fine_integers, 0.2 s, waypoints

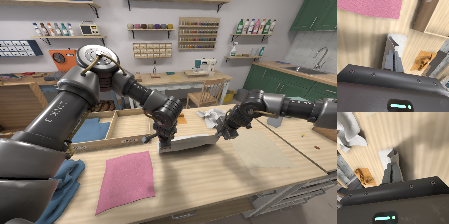R 639 -153 976, 34 15 -93, -85 -38 -37, 3. L 513 136 975, 34 16 -93, 85 37 37, 3. Base. Camera 136 20 1447, 80 19 -57, 23 -97 0
63892,-15268,97572,-23550,15309,-2972,266,51271,13578,97539,15892,24252,4762,267,0,0,0

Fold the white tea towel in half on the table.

63751,-15323,97370,-23440,15328,-2942,0,51155,13519,97327,15875,24247,4811,0,0,1,-2
